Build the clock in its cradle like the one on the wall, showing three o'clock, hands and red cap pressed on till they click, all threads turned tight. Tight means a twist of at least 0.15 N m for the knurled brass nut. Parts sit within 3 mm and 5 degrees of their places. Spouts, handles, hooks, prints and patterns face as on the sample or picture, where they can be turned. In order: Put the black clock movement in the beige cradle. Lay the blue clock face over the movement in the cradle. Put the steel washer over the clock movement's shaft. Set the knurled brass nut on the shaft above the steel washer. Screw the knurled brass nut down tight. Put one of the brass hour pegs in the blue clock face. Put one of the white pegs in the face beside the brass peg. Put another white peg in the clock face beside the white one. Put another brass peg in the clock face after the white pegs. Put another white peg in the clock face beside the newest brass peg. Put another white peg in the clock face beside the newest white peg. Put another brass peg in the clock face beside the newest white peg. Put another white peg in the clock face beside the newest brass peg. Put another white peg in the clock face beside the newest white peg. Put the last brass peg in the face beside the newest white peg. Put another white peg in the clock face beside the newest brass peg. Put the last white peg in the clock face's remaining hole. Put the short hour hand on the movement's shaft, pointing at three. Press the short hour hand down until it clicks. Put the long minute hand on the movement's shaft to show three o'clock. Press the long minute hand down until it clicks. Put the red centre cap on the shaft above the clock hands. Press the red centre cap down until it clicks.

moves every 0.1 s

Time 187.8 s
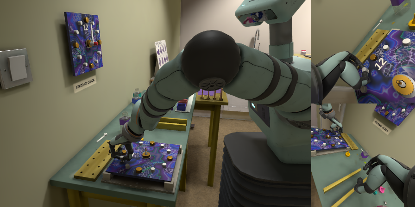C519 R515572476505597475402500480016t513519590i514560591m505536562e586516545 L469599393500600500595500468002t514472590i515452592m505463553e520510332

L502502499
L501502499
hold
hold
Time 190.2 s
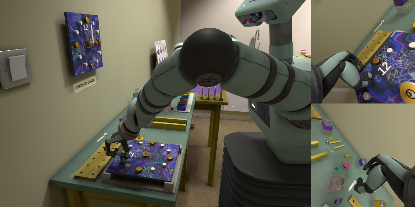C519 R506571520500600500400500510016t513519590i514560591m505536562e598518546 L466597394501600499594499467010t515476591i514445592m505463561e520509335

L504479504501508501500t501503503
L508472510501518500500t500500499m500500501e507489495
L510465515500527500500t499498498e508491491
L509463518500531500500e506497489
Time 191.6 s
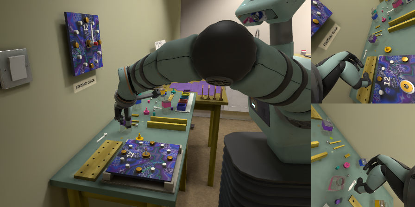C519 R507570520500600500400500510016t513519590i514560591m505536562e599518546 L471574405500600500558500418010t514476591i514445592m505463562e524507328

hold
hold
hold
B501498497
B503492487
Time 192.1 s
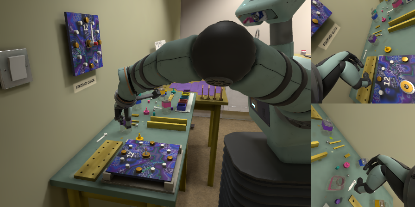C519 R507570521500600500401500510016t513519590i514560591m505536562e599518547 L471574405500600500557500418010t514476591i514445592m505463562e523507328

L501499501 B505483473
R501500504500500500500 B507474459
B509466447
B510460438
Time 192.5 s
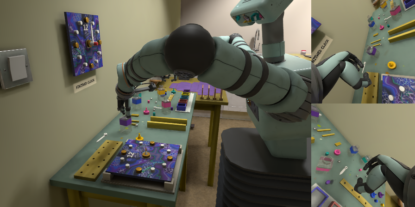C519 R518570543500600500402500522016t513519590i514560591m505536562e613518558 L469574433500600500547500412010t514476591i514445592m505463562e512507351

B511456432
R502498499 B512455429
B512455429
R501498498 B511457432
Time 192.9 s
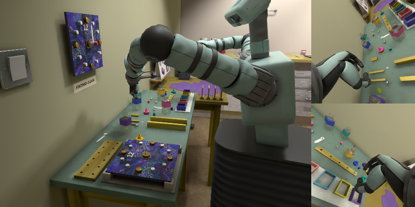C519 R546570581500600500409500542016t513519590i514560591m505536562e642518575 L474574484500600500527500404010t514476591i514445592m505463562e499507394

B510461438
B508467448
B507473459
B505482472
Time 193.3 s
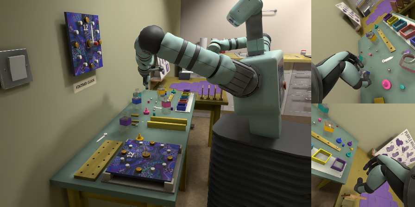C519 R573571606500600500417500556016t513519590i514560591m505536562e666518584 L486574522499600499511499401010t514476591i514445592m505463562e495507428

B503492486
hold
hold
hold
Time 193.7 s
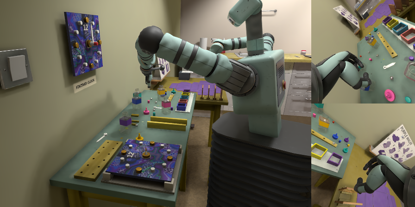C519 R576570608500600500419500558016t513519590i514560591m505536562e669518585 L488574526500600500509500400010t514476591i514445592m505463562e495507433

hold
hold
hold
hold
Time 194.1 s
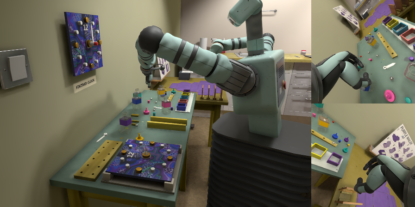C519 R577570609500600500419500558016t513519590i514560591m505536562e669518585 L488574527500600500509500400010t514476591i514445592m505463562e495507434

hold
L502506501500505500500
L506516505500512500500
L509529510500521500500
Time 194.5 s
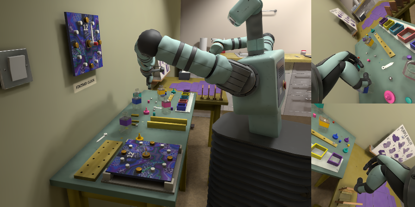C519 R577570608500600500419500558016t513519590i514560591m505536562e669518585 L489578528500600500500500400010t514476591i514445592m505463562e494511435

L512540514500529500500
L513545515501532500500
L513544514501531500500
L509533509501521500500
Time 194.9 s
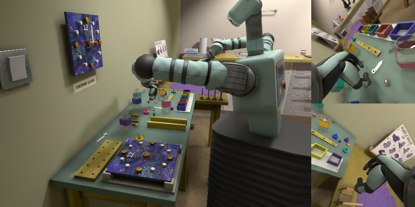C519 R576570609500600500419500558016t513519590i514560591m505536562e669518585 L494597535500600499456499410010t514476591i514445592m505463562e490534445

L505521503501510500500e502520512
L503509500
L501501499
L500498498500500500500
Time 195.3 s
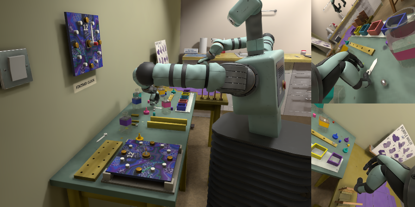C519 R577570609500600500419500558016t513519590i514560591m505536562e669518585 L496603536500600500448500414010t514476591i514445592m505463562e490539448

hold
hold
hold
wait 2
L501497499
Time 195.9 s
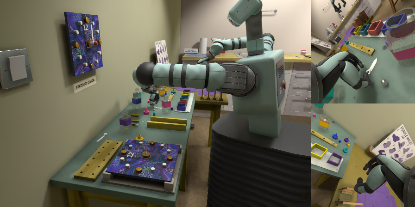C519 R577570609500600500419500558016t513519590i514560591m505536562e669518585 L495603536500600500448500415010t514476591i514445592m505463562e490539448

hold
L500498499
L500499499
hold
L501500499
L501503499
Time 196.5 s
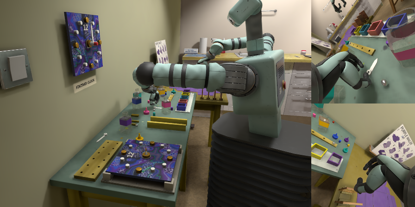C519 R577570609500600500419500558016t513519590i514560591m505536562e669518585 L496603536500600500448500415010t514476591i514445592m505463562e490539448

L501507499
L501510499
L501511499
L500508499
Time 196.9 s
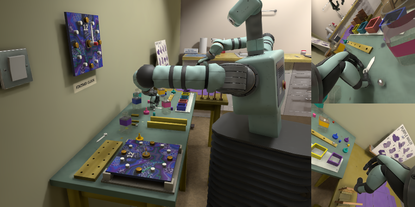C519 R577570609500600500419500558016t513519590i514560591m505536562e669518585 L496608536500600500448500415010t514476591i514445592m505463562e491542449

L500504499
hold
hold
hold
L500500497500501500500t500496500i500505501
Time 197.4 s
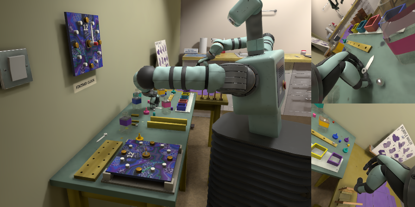C519 R577570609500600500419500558016t513519590i514560591m505536562e669518585 L496609537500600500448500415009t514476591i515445591m505463562e491543449

L500499497
hold
Lt500498500i501505500
Lt500501499i500502499
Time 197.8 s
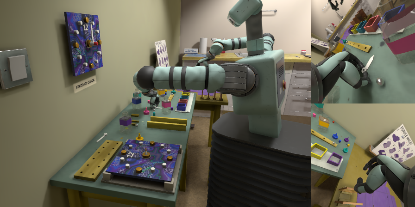C519 R577570609500600500419500558016t513519590i514560591m505536562e669518585 L496608536500600500447500415004t514473591i515449592m505463562e491543449

L500498497t501499498i501504498m500500499
L501492497t501496497i501505497m500500497
L501483497500498500500t501495497
L502469491500491500500t500494498i501505498m500500497
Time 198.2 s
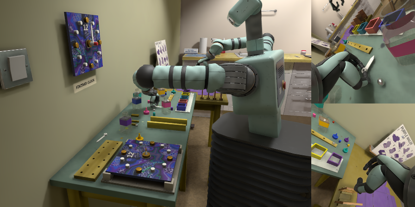C519 R576570609500600500419500558016t513519590i514560591m505536562e669518585 L496605536500600500448500414004t515474590i515451591m505463560e490541447

L503457485500485500500m500500497e498459479
L503452481501482500500i501506498e501452476
L503451480500480500500t501494498m500500497
L503452481500480499500
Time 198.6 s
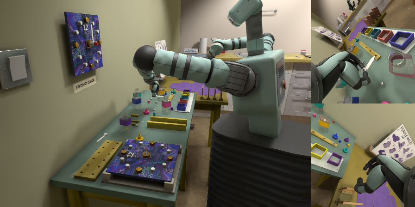C519 R577570608500600500419500558016t513519590i514560591m505536562e669518585 L497586529499600501473500404004t515473590i516451592m506463557e491520437

L502455483500481499500
L502467487499486500500i501506497m500500498
L502478491499491500500
L501489495
